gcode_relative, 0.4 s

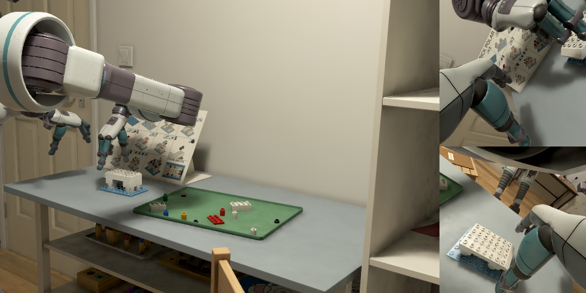R 669 -38 98, 0 0 -100, -98 18 0, 84, tips 22 -14 152, 22 126 154, 9 54 93. L 679 148 142, 40 26 -88, -84 48 -24, 119, tips 22 14 152, 30 -130 154, 6 -130 154. Camera -1048 -1081 567, 92 34 -20, 35 -94 3

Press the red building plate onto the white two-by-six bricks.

T1 G91 G1 X-19.7 Y-46.8 Z29.0 A0.2 B0.2 C-6.5 S59.9
T1 M100 (thumb) -1.2 18.9 1.2
T1 M100 (index) -0.8 -17.5 2.3
